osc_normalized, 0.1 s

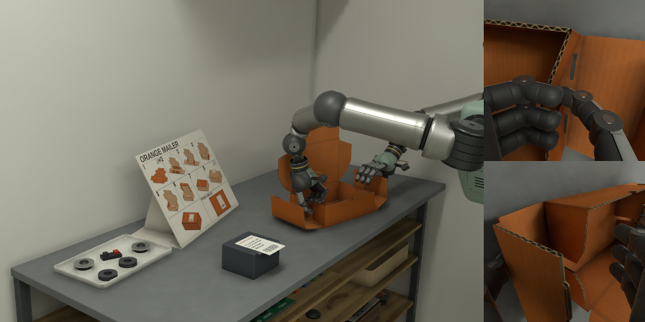R 544 -113 70, 8 71 -70, 8 70 71, 103, tips 0 -63 145, 23 58 147, 0 58 147, -23 58 147. L 591 159 43, -19 -21 -96, 6 97 -22, 0, tips 0 0 145, 23 -11 109, 0 -11 108, -23 -12 108. Base. Camera -544 1649 721, 67 -69 -27, -71 -70 2

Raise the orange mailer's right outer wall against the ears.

[0.001, 0.022, 0.048, 0.017, -0.003, -0.002, -0.43, 0.000, 0.044, 0.006, 0.000, -0.025, 0.003, 0.000, -0.023, 0.003, 0.000, -0.023, 0.003, 0.000, 0.000, 0.000, 0.000, 0.000, 0.000, 1.00, 0.000, 0.000, 0.000, 0.000, 0.000, 0.000, 0.000, 0.000, 0.000, 0.000, 0.000, 0.000, 0.000, 0.000, 0.000]
